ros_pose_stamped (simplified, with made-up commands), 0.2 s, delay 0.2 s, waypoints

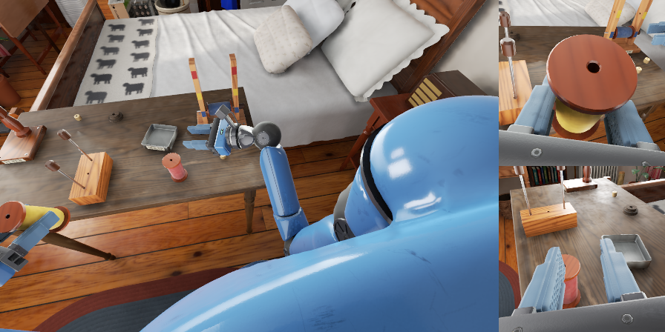R 524 -92 193, 64 73 -24, 77 -61 18, 38. L 441 267 240, 68 -68 -26, -70 -71 1, 48. Base. Camera 90 -35 668, 47 -27 -84, -50 -86 0
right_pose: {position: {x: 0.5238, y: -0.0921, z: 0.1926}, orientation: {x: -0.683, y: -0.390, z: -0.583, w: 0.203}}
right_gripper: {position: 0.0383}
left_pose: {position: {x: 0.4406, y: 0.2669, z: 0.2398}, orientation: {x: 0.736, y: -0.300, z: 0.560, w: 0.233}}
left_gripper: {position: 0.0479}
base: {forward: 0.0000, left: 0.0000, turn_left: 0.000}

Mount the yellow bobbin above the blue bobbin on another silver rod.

right_pose: {position: {x: 0.5367, y: -0.0342, z: 0.2037}, orientation: {x: -0.455, y: -0.630, z: -0.624, w: 0.080}}
right_gripper: {position: 0.0423}
left_pose: {position: {x: 0.4432, y: 0.2692, z: 0.2385}, orientation: {x: 0.733, y: -0.300, z: 0.562, w: 0.239}}
left_gripper: {position: 0.0385}
base: {forward: -0.0004, left: -0.0003, turn_left: -0.001}
